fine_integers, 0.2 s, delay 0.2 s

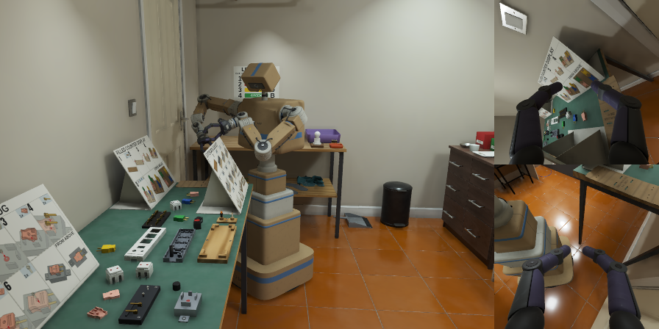R 282 -231 86, 9 78 -62, 99 -15 -4, 18, tips 0 -18 146, 0 17 147. L 450 -16 248, 90 -26 -34, -42 -34 -84, 45, tips 0 31 146, 0 -31 146. Base. Camera 1580 1735 587, -61 -75 -24, -78 63 0
28175,-23145,8629,-18265,-15365,-8497,1780,0,-1764,14617,0,1676,14665,44957,-1623,24788,-17230,14503,-14406,4518,0,3115,14579,0,-3063,14633,0,0,0

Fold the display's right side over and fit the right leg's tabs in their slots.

26989,-22436,6636,-18425,-15145,-8755,1786,0,-1764,14622,0,1618,14642,46037,-1137,23082,-18145,13670,-14303,4535,0,3104,14615,0,-3084,14714,-7,-19,-3
